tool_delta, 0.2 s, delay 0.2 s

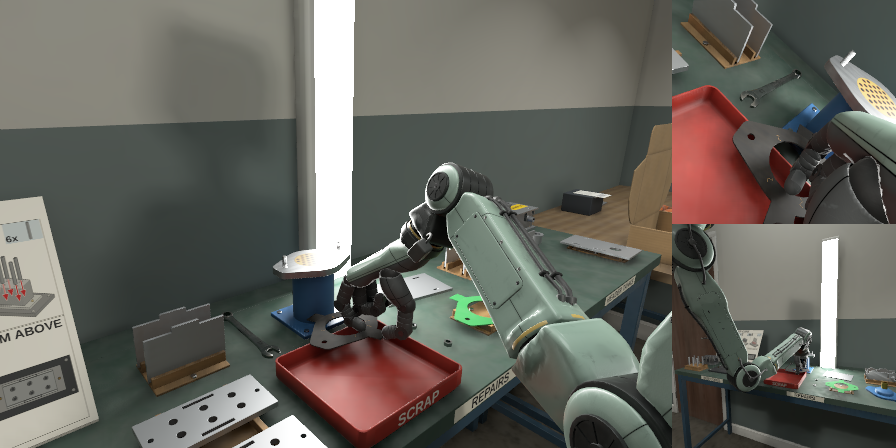R 62 364 608, 4 100 -8, -81 7 58, 17, tips 23 30 129, 23 80 131, 8 53 83, -14 49 74. Base. Camera 396, 0 28 96, 100 0 0

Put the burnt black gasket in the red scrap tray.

R503493492499500497485t500502499i501496499m500500499r500500500 B500500500
